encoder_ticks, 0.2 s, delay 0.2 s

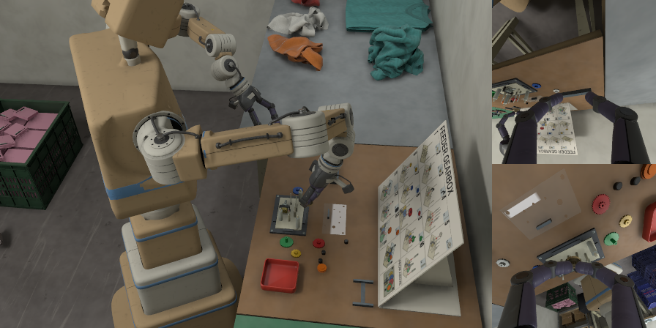R joints 98 19 -123 76 -63 33 -64, 390 -201 72, -30 16 -94, -82 -54 17, 3, tips 0 -10 130, 0 10 131. L joints 71 43 -87 123 -48 -36 15, 409 113 108, 46 -46 -76, 71 71 0, 35, tips 0 26 146, 0 -25 147. Torso joints 496. Base. Camera -66 -1200 1196, 21 72 -66, 94 -33 -7
3168,2261,649,2909,1331,2428,1320,3,0,-10,130,0,10,131,2858,2537,1062,3450,1500,1637,2219,35,0,26,146,0,-25,147,496,0,0,2048

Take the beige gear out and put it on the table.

3094,2484,727,2894,1370,2339,1560,0,0,-7,129,0,5,128,2858,2537,1062,3451,1499,1637,2220,34,0,26,146,0,-25,147,496,0,0,2048
